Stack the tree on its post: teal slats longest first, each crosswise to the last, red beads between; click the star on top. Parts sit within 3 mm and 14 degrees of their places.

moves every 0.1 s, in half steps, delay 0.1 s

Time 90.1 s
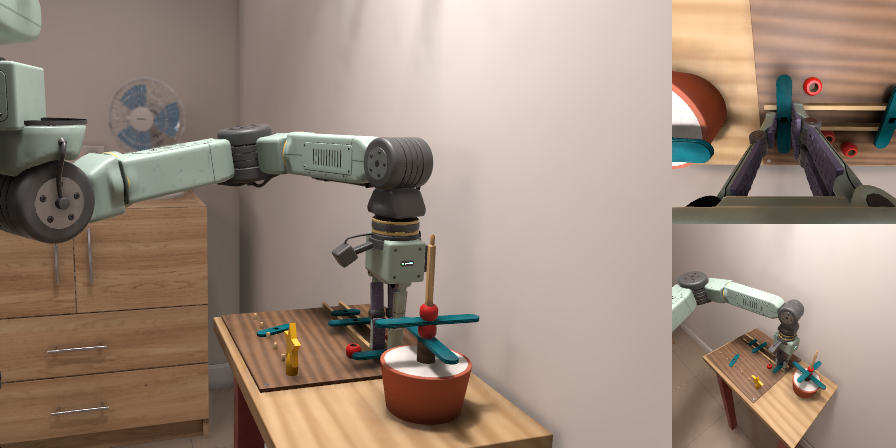C510 R521580468500600500468500595018e463522537

R502464499500490500500
R502448499500480500500
R502444496500470500500
R501440494500466500500
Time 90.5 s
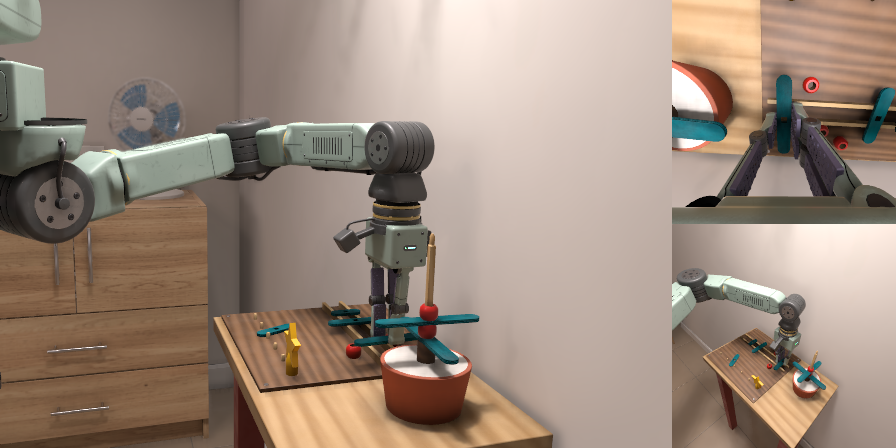C510 R522573467500600500460500592018e463518536

R501440494501464502500
R502438493500462500500
R501438492500462500500
R501436492500462500500
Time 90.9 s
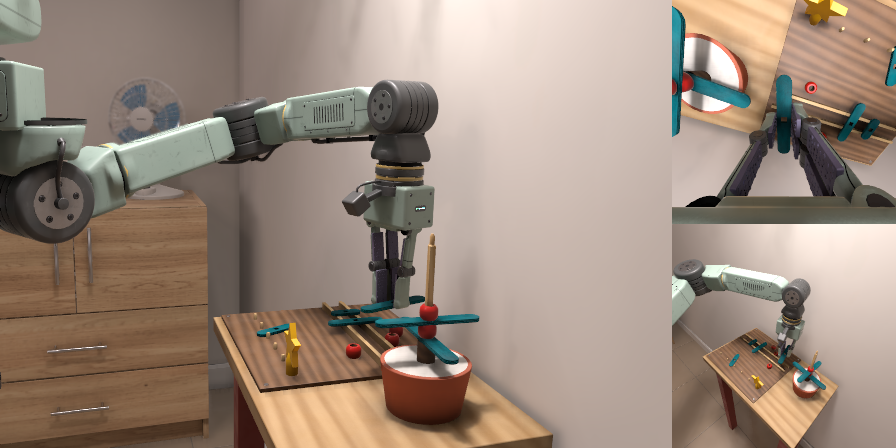C510 R522560466500600500437500578018e463511534

R501440492500464500500
R502438493500464500500
R502438493500462500500
R503438490500462500500
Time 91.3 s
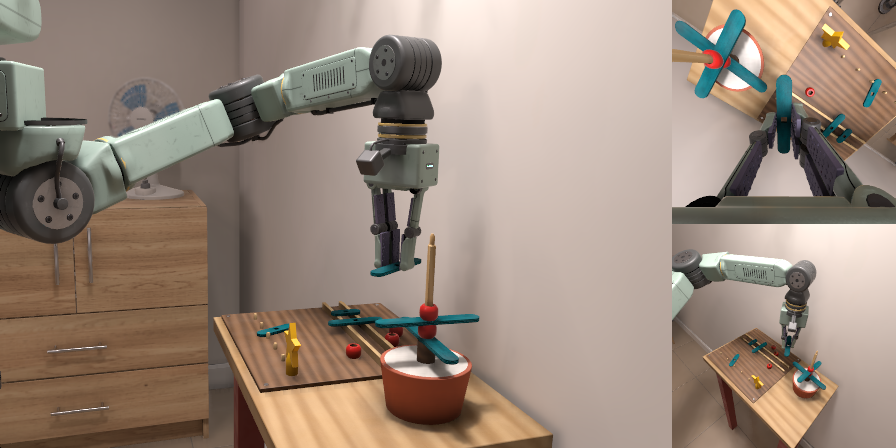C510 R522547464500600500418500558018e462502530

R504440485500464500500
R506446475500464500500
R509454468500464500500
R510466460500466500500
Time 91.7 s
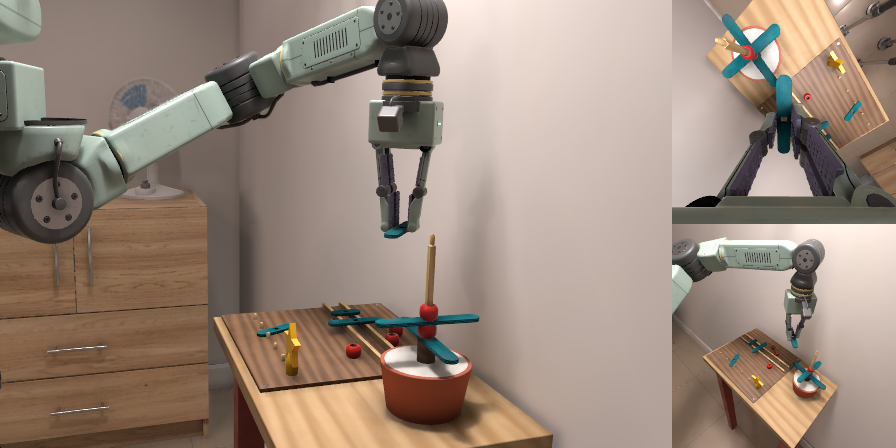C510 R523534461500600500406500533018e462494525

R512474456500468500500e525488459
R513484448500466500500e532504459
R515492444500464500500e529502456
R514500442500466500500
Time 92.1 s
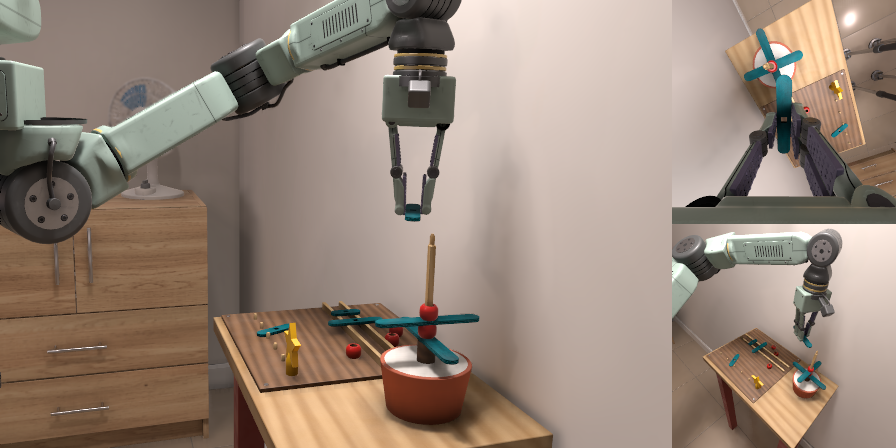C510 R526528451500600500400500508018e467491516

R514502442500466500500
R513504450499470498500e524504462
R510506460499476498500e525518474
R505508474500482500500e518518481
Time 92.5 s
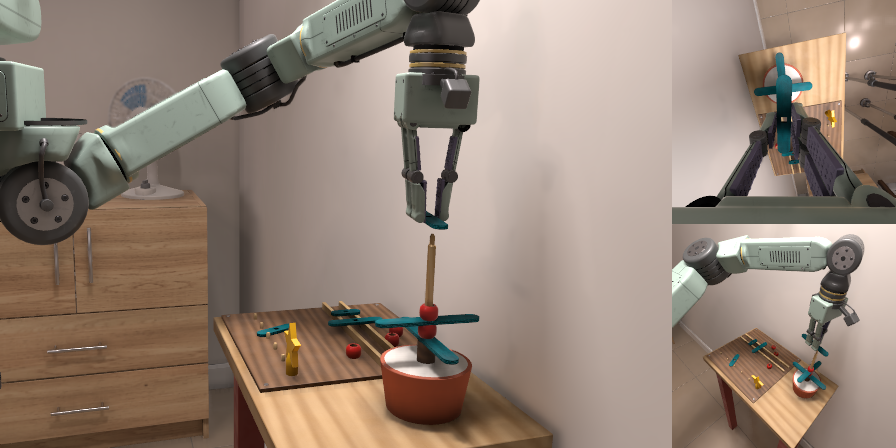C510 R529528440500600500401500483018e472490506

R504508485500488500500
R504506495
R502502499
hold
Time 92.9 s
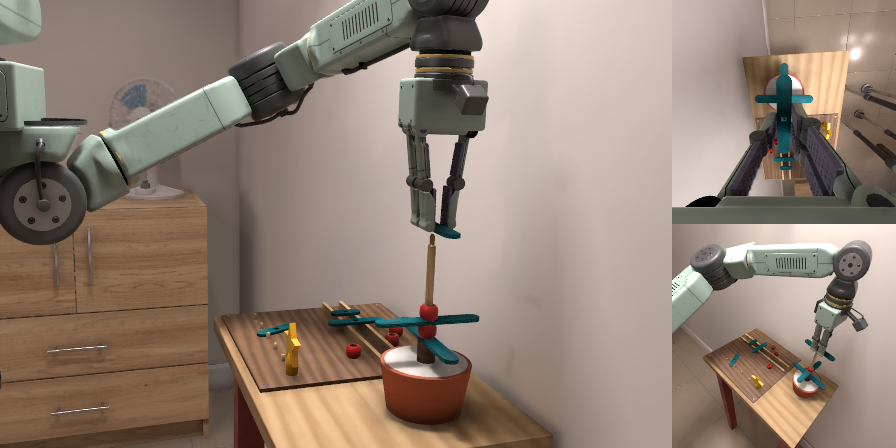C510 R530529436500600500404500474018e475493503

hold
R498504504
R496510508502500499500
R498514507
R498514501
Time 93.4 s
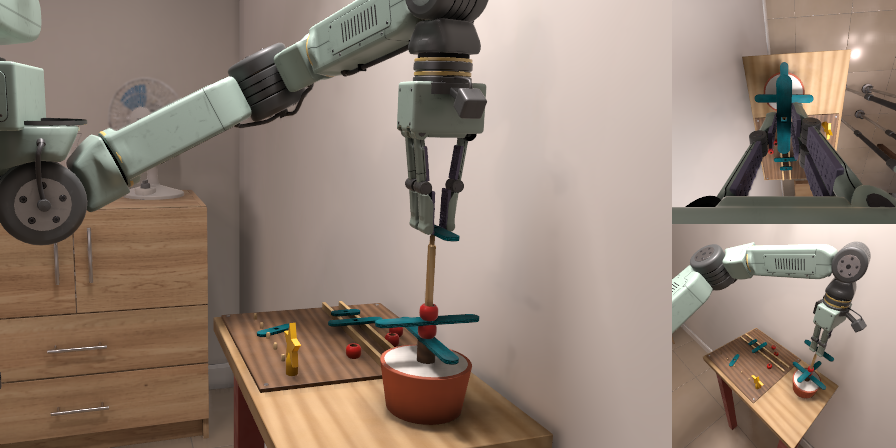C510 R529531436500600500403500474018e475493504

R500514500
R500516500
R498516501
R500516500
